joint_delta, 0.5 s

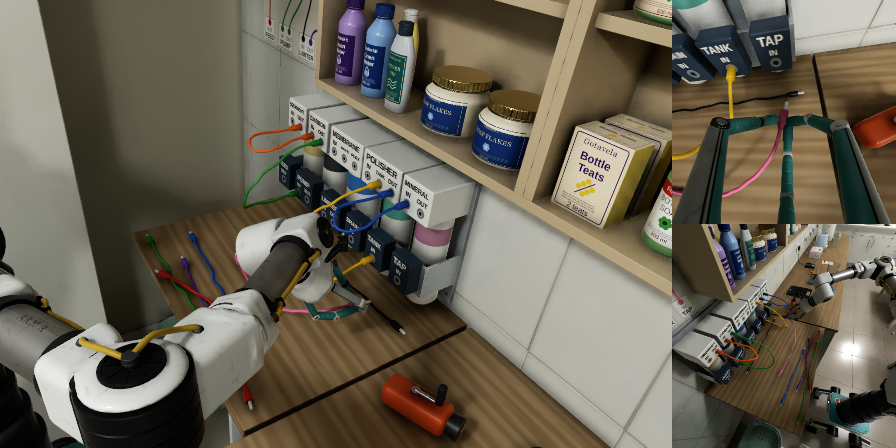R joints 127 72 -123 114 -112 51 -2, 634 -309 95, 67 5 -74, -42 -79 -44, 8, tips 0 -15 198, 7 5 197, 0 7 194. Torso joints 288. Base. Camera 126 -899 780, 51 67 -54, 82 -57 8

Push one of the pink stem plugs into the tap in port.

R416509537342795361070515t500524491i475485486m517483489 B500500500
